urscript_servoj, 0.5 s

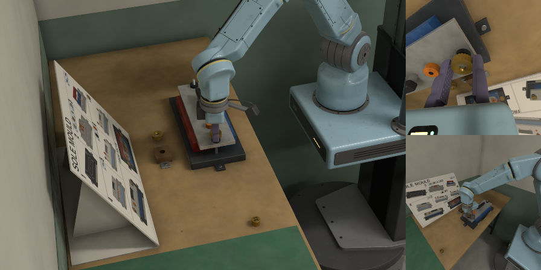R joints -35 29 -7 97 -12 62 25, 508 258 88, 1 1 -100, 26 96 1, 29. Torso joints 454. Base. Camera 808 1521 1106, -16 -77 -62, -97 24 -4
servoj([-0.6092, 0.5118, -0.1249, 1.6958, -0.2155, 1.0862, 0.4280])
rq_move(153)
set_torso([0.454])
set_base([0.000, 0.000, 0.0000])

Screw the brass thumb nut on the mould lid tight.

servoj([-0.7935, 0.5460, -0.4347, 1.6870, -0.0316, 1.1168, 1.4121])
rq_move(173)
set_base([0.000, 0.000, -0.0002])
